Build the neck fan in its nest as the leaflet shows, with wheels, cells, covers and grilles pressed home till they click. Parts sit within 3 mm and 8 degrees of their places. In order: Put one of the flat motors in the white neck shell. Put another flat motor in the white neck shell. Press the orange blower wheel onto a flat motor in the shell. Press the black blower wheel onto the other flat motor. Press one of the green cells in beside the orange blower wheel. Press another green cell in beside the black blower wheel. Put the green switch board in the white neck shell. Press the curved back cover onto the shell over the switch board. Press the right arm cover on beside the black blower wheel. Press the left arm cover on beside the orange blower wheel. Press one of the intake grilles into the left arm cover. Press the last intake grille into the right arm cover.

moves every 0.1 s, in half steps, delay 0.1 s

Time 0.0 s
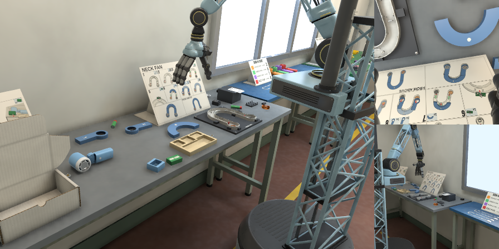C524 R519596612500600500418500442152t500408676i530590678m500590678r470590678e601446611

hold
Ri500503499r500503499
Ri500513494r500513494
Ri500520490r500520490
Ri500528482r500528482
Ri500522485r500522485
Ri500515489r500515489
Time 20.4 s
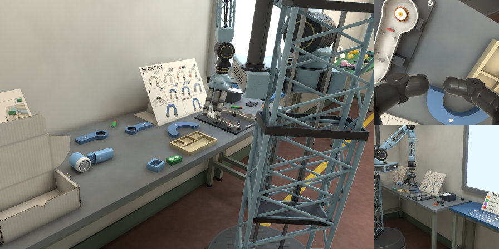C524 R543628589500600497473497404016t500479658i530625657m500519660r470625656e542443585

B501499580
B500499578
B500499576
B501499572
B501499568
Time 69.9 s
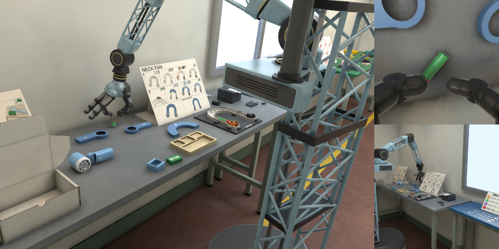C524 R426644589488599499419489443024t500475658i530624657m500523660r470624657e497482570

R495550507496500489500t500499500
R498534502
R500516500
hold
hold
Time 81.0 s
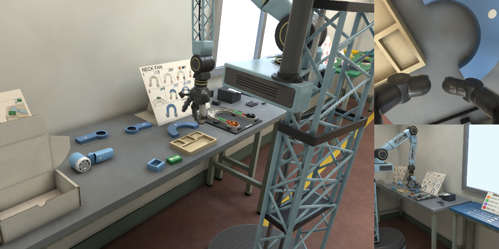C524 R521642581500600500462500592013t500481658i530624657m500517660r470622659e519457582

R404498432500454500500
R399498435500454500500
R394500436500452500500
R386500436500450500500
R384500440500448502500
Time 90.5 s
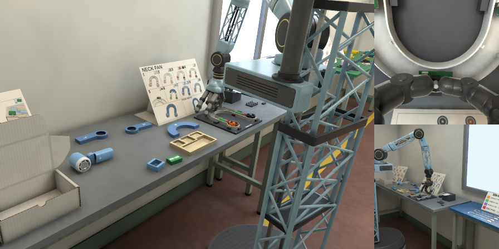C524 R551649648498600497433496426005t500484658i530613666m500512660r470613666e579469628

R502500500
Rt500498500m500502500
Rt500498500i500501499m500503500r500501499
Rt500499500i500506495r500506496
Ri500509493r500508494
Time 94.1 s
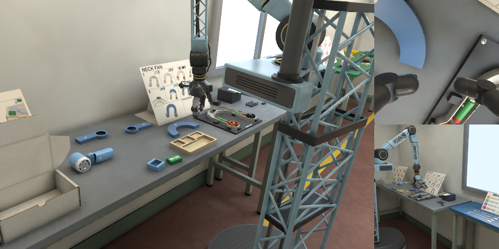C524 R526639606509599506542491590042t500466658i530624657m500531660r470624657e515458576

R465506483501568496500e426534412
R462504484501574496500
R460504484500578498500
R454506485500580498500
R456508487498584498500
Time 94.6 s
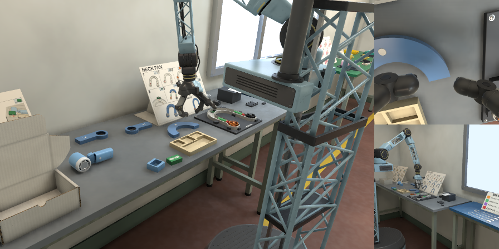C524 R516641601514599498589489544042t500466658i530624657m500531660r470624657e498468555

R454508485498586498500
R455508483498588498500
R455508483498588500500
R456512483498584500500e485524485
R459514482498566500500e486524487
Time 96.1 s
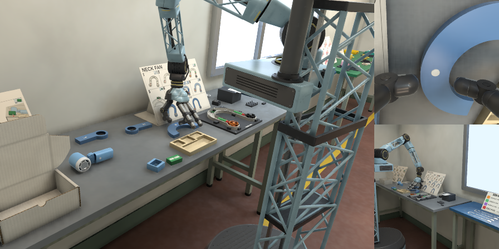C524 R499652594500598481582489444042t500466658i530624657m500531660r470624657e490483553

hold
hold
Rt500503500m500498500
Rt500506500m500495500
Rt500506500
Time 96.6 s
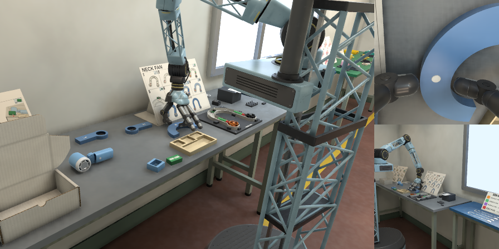C524 R499653594500598481582489444040t500467658i530624657m500531660r470624657e490483553

Rt500505500m500495500
Rm500495500
Rt500499499i500499501m500498499
Ri500496503r500498502
Ri500495505r500497503
Rt500501499i500495505m500498499
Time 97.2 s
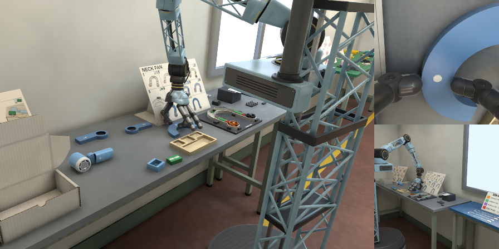C524 R499653594500598481582489444033t500470658i530622659m500527660r470624658e490483553

Ri500496503r500497502
Ri500499501
Rt500502500m500497499r500498501
Rt500503500i500502499m500496499r500493505
Ri500498501r500492506
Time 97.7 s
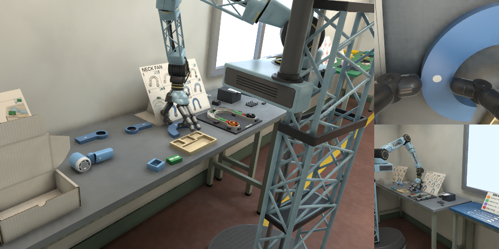C524 R499653594500598481582489444033t500470657i530618663m500527660r470619661e490483553

Ri500496503m500495498r500492506
R500496500i500494504r500492505
R500478500i500493505m500495498r500492505
R502456500r500493504
R509444506t500503499i500494504r500495503e514458482
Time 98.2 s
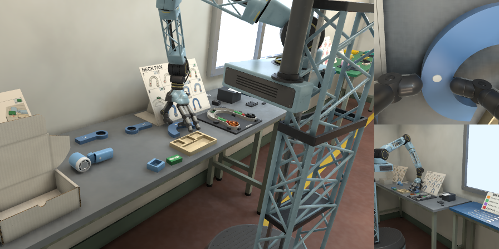C524 R499650594500598481582490444033t500471658i530611668m500526660r470607670e491479552

R519446516e516462493
R543456541e520472520
R568464567500502500500e525480548
R591474584e529492571
R598482589e533500582
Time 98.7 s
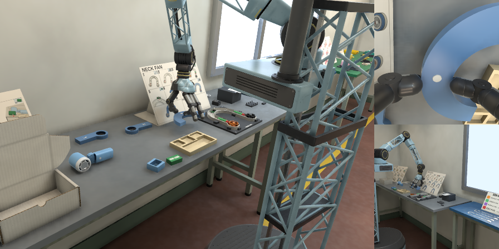C524 R510638604499598482582490443032t500471658i530606671m500527660r470603672e497472559

R600488589498502500500e534508586
R600492591e536514587
R600496591500502498500e538518585
R600502591e540524586
R596506589e540528584
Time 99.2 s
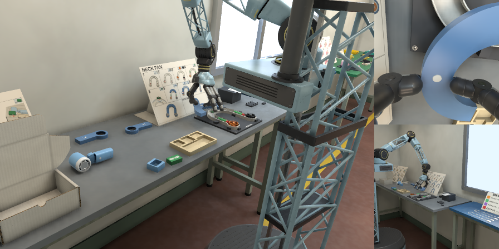C524 R535636628499598481581489442032t500471658i530606671m500527660r470603672e507476582

R590508581500502500500e540530577
R567514560
R543516539
R521510518
hold
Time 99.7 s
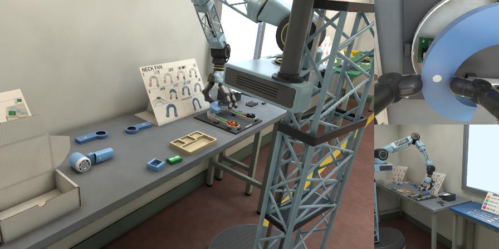C524 R552639644499598481580489441032t500471658i530606671m500526660r470603672e514482596

hold
hold
R490510510t500504498m500493497r500501500
R482518517500502500500t500508497i500500499m500486494r500502499
R483528515t500513494i500499500m500478489r500499500
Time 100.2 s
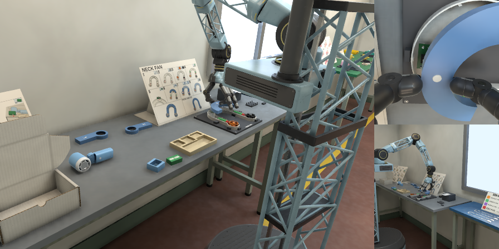C524 R552640646499598481580490441032t500471658i530606671m500527660r470604672e513484597

R490532508t500515493i500496502m500476487r500495502
R497526504i500492504m500475487r500493503
R498516502i500492504r500494503
R500512500i500493503r500495503
R500516500i500496502
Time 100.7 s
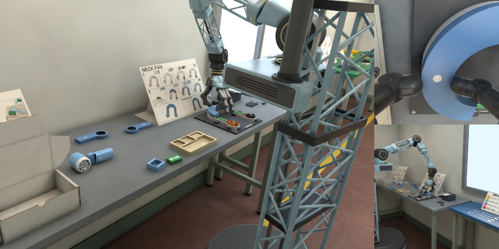C524 R550646648499598481580490441032t500471658i530598674m500527660r470598674e513488599

R500522500e497518505
R500524498e495522505
R502522500
Rt500511496m500480492r500499500
R502510500t500504499m500492498r500499500
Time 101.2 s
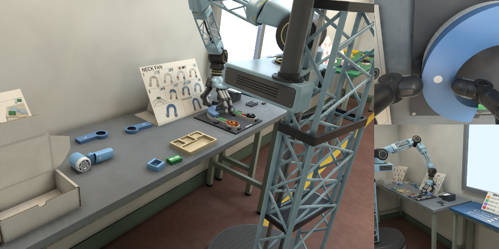C524 R549647648499598481580490441033t500472656i530595676m500528659r470595676e512489599

R502500498t500500501m500499501r500501500
R502498498t500499500m500500501r500501500
R502496500t500498500m500501500
R500496500m500502500
Rt500497500m500503500
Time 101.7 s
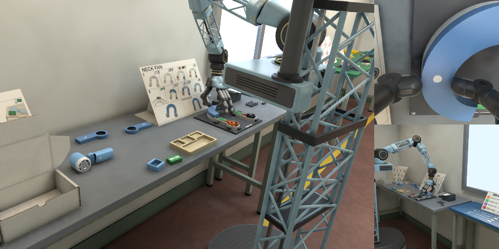C524 R550646648499598481580489441034t500470657i530595676m500528659r470596676e513488598

Rt500497500i500510495m500503500r500509495
Rt500497501i500519489r500517490
R500496500i500520488r500517490
R496480497i500518488r500516489
R487464491i500512491r500513490
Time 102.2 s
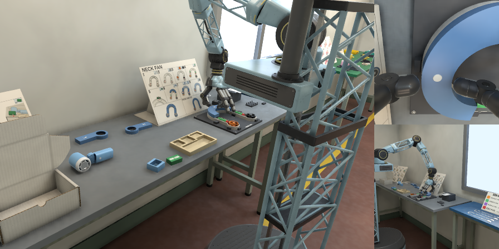C524 R550645648499598481580489441041t500467657i530613666m500531660r470611667e513487598

R464460468i500508494r500511492
R438466443500494500500i500503497e468460434
R421476417502470498500i500503497r500503497e455462411
R415484404502444498500r500501499e453460399
R418490398502424498500e458460396
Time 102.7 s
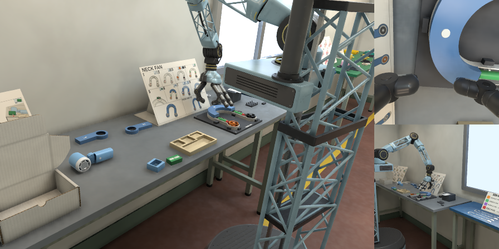C524 R536637634501598482587490452041t500466658i530624658m500531660r470623658e505476580

R423492397504414499500e464460393
R423492395504408501500e474456395
R426492391504408501500e482456398
R427492394504408501500e489456402
R427492396504410503500e496458409
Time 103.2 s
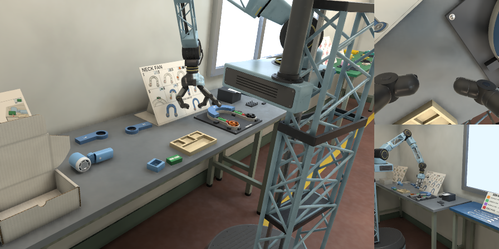C524 R517635607512599492595491529041t500466658i530624657m500531660r470625657e499465553

R425494395504410503500e504460419
R425494395504410503500e506462428
R422492399501408504500e509466434
R420494402501408506500e509472443
R412496409499410506500e506482450
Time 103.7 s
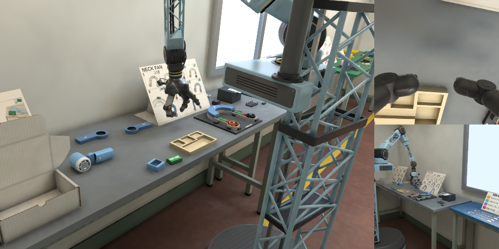C524 R498633580510599505543491590041t500466658i530624657m500531660r470625657e501456534

R406498420499412506500e504488462
R399502445499414506500e497500483
R396510477499416506500e493512513
R402518523497416504500e492524562
R412528564495420503500e492536602
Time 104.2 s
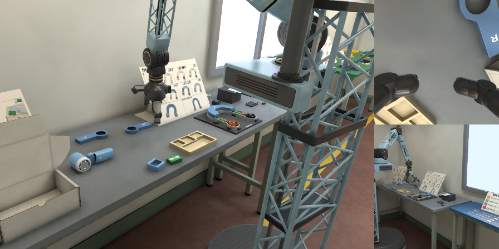C524 R472634565500600509465492593041t500466658i530624657m500531660r470625657e499457531

R431536592495440503500
R451544600497466504500
R472544578497486504500
R487536553
R497522526
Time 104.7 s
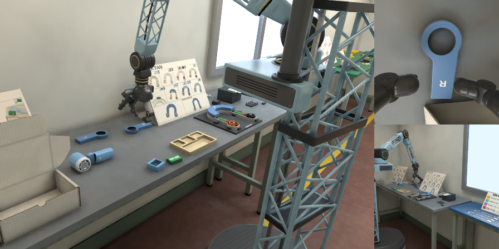C524 R457644584496600505432494573041t500466658i530624657m500531660r470625657e496469553

hold
hold
hold
hold
R498518500
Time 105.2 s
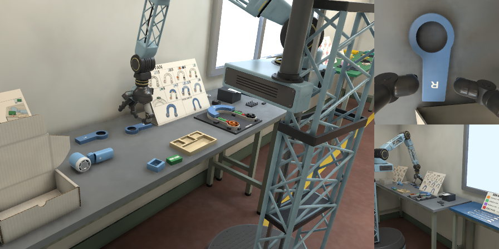C524 R457645587495600505432493573041t500466658i530624657m500531660r470625657e496470555

R495536497
R497540495500502500500
R500530498
R502514500
hold
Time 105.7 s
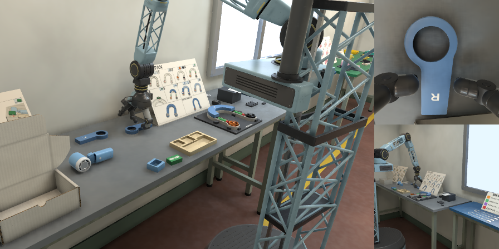C524 R457653586495600505433493574041t500466658i530624657m500531660r470625657e494477556

R498500500
Rt500503500m500499500
Rt500506500m500496500
hold
Rm500496500
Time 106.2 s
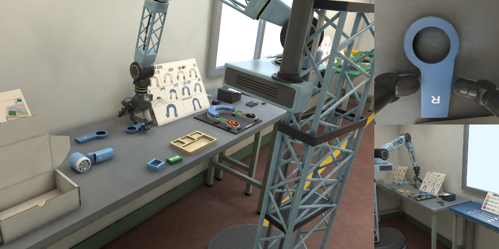C524 R456653586495600505433493574036t500470658i530624657m500529659r470625657e494477556

Rt500503500m500496500
Rt500499500i500499501m500499500r500499501
Rt500499499i500494505m500498499r500494505
Rt500501499i500493506m500497499r500493506
Ri500492506r500493506
Ri500492506r500492506
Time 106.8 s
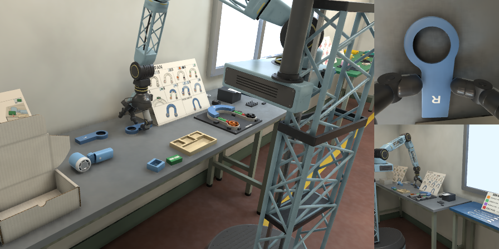C524 R456653586495600505433493574033t500471658i530618662m500527659r470619662e494477556

Ri500493505
Ri500495504m500497499
Rt500502499i500494504m500496499r500494504
R502498500i500494504r500493504
Rr500493504
